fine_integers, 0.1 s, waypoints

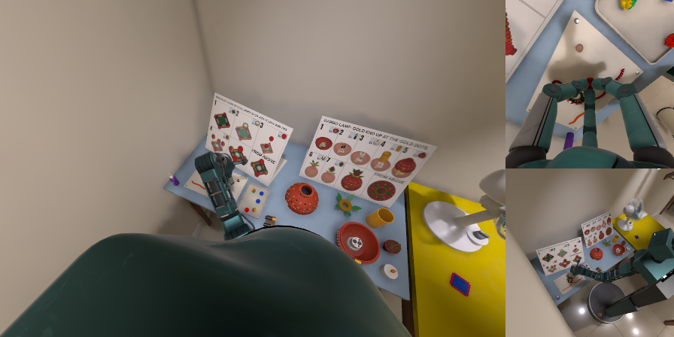R 362 321 812, 0 -1 -100, -98 -20 0, 8, tips 0 -12 153, 11 7 153, -10 6 153. Base. Camera 92 34 1487, 48 27 -84, 48 -87 0
36216,32130,81242,24242,-19886,174,780,0,-1179,15267,1133,654,15286,-1015,586,15292,0,0,0

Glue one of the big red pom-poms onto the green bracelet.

37900,38520,81551,26122,-17415,53,0,0,-839,15046,608,397,15047,-636,356,15004,-10,-1,-1
